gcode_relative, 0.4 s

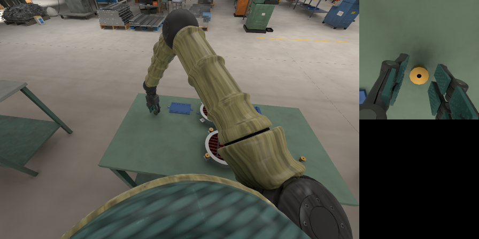R 865 -156 40, 0 0 -100, 81 59 0, 42. Base. Camera 121 -33 777, 60 -27 -76, -41 -91 0

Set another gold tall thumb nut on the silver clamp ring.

G91 G1 X0.0 Y0.0 Z0.0 A0.0 B0.0 C0.0 S0.0
